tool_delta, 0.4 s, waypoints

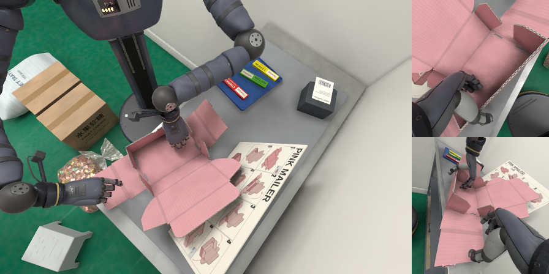R -276 696 75, 17 98 7, 97 -18 16, 47, tips 15 4 123, 15 89 124, 6 43 75, -10 40 66, -21 39 60. L -83 728 281, -12 91 40, -34 -41 84, 65, tips 15 -1 124, 20 -80 125, 4 -84 125, -12 -83 122, -28 -85 109. Camera 1617, 6 94 34, 100 -7 0

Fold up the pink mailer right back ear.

R491504485482535533501t500501500i500500500m500500500r500500500l501500501 L499500514496499500505t500498501i501493501m500495501r500500500l500500500
